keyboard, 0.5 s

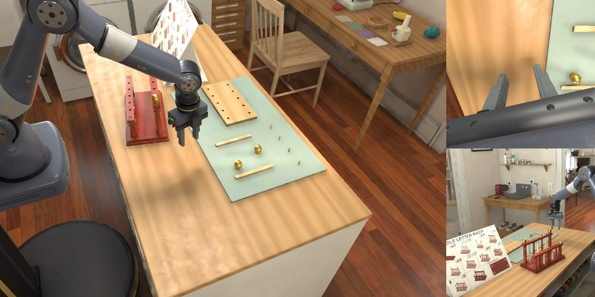R -74 753 785, -1 100 -1, 76 1 65, 42. Base. Camera 891, 3 71 70, 100 -4 0

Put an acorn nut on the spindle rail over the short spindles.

> d112 f19 s4 q8
